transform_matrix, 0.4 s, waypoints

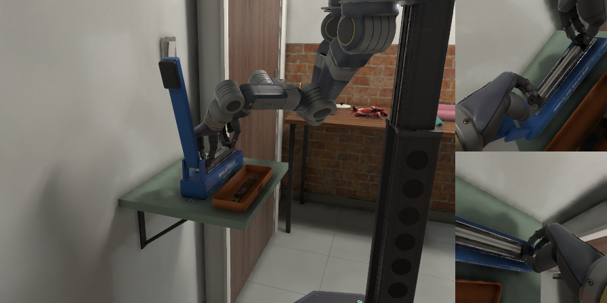R 439 -89 88, 0 0 -100, 88 -47 0, 14, tips 17 31 124, 22 64 126, 0 56 124, -10 43 56, -22 42 51. L 487 100 89, 0 0 -100, -81 58 0, 16, tips 13 -31 124, 25 -60 125, 5 -63 125, -10 -43 56, -22 -42 51. Base. Camera 275 1173 477, 13 -94 -31, -99 -13 -1
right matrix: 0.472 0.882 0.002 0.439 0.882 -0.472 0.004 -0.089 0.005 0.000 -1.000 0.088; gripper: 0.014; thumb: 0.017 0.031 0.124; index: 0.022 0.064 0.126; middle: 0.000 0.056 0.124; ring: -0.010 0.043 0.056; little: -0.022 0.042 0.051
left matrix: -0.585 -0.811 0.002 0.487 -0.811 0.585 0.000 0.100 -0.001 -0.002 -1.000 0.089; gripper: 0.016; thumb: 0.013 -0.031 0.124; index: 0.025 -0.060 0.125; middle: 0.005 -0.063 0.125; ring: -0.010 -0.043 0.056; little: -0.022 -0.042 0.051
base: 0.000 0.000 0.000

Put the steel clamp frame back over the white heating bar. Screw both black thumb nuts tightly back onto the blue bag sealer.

right matrix: 0.479 0.878 0.000 0.438 0.878 -0.479 0.002 -0.092 0.001 -0.001 -1.000 0.088; gripper: 0.001; thumb: 0.018 0.036 0.122; index: 0.022 0.061 0.125; middle: 0.002 0.054 0.123; ring: -0.010 0.043 0.055; little: -0.021 0.042 0.051
left matrix: -0.593 -0.805 -0.003 0.485 -0.805 0.593 -0.003 0.097 0.004 0.000 -1.000 0.089; gripper: 0.003; thumb: 0.013 -0.036 0.122; index: 0.025 -0.058 0.124; middle: 0.006 -0.061 0.124; little: -0.021 -0.042 0.051
